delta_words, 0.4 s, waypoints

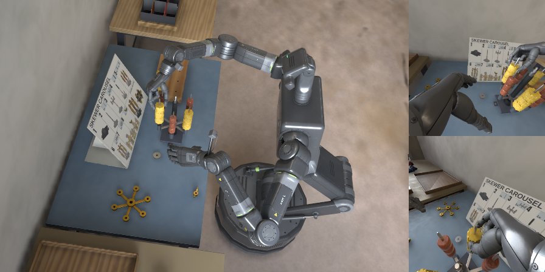R -34 1398 1143, 22 85 -48, -91 1 -40, 20, tips 16 23 124, 16 70 125, 7 45 63, -10 42 56, -22 41 51. L 83 1410 940, -4 72 70, 100 0 6, 96, tips 15 12 123, 21 -106 124, 4 -106 125, -13 -107 122, -28 -104 102. Base. Camera 1626, 9 81 58, 99 -11 0

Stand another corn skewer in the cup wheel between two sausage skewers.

R down 11 near 1 close 15t501511498i501490497m500500500r500500500l501499501 L right 0 tipaway 0 B500500500
